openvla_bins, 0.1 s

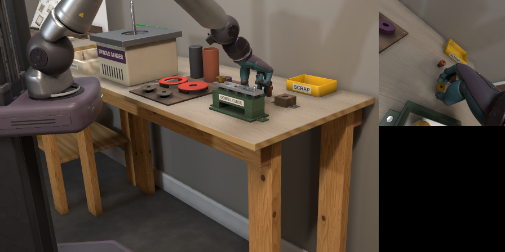R 191 -90 1357, 6 94 33, 83 -23 51, 22, tips 14 29 124, 24 65 125, 6 67 125, -10 41 57, -22 41 51. Base. Camera 421, -6 -94 -34

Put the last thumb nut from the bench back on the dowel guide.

128 117 123 126 97 117 18 128 130 127 127 127 127 128 128 127 128 129 128 128 128 128 128 128 128
